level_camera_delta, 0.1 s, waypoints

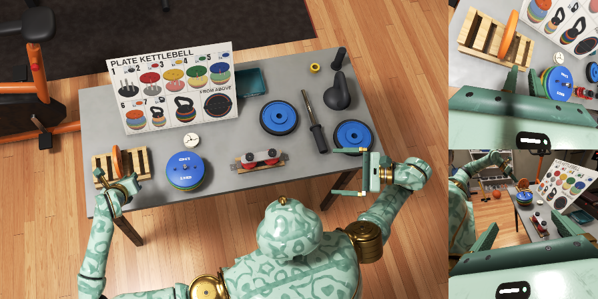R 322 1194 454, -95 29 15, 8 -24 97, 110. L -310 1335 486, 9 74 67, 92 -32 23, 23. Base. Camera 1462, 0 92 40, 100 0 0

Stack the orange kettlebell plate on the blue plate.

R500500499 L479496504503501518500 B500500500
